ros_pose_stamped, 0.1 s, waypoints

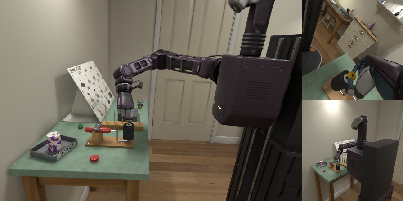R 441 -39 100, 0 3 -100, -33 94 3, 9, tips 15 24 90, 15 53 92, 5 38 53, -8 35 47, -18 35 43. Base. Camera 338 602 400, 3 -95 -30, -100 -5 7
pose: {position: {x: 0.4409, y: -0.0386, z: 0.1002}, orientation: {x: -0.170, y: 0.985, z: 0.016, w: 0.001}}
gripper: {position: 0.0093}
thumb: {thumb_x: 0.0148, thumb_y: 0.0236, thumb_z: 0.0904}
index: {index_x: 0.0147, index_y: 0.0533, index_z: 0.0917}
middle: {middle_x: 0.0051, middle_y: 0.0378, middle_z: 0.0525}
ring: {ring_x: -0.0080, ring_y: 0.0350, ring_z: 0.0470}
little: {little_x: -0.0183, little_y: 0.0351, little_z: 0.0428}
base: {forward: 0.0000, left: 0.0000, turn_left: 0.000}

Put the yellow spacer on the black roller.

pose: {position: {x: 0.4409, y: -0.0386, z: 0.0902}, orientation: {x: -0.166, y: 0.986, z: 0.012, w: 0.001}}
gripper: {position: 0.0000}
thumb: {thumb_x: 0.0151, thumb_y: 0.0292, thumb_z: 0.0879}
index: {index_x: 0.0162, index_y: 0.0450, index_z: 0.0882}
middle: {middle_x: 0.0051, middle_y: 0.0368, middle_z: 0.0541}
ring: {ring_x: -0.0081, ring_y: 0.0343, ring_z: 0.0475}
little: {little_x: -0.0176, little_y: 0.0337, little_z: 0.0442}
base: {forward: -0.0003, left: 0.0000, turn_left: 0.000}
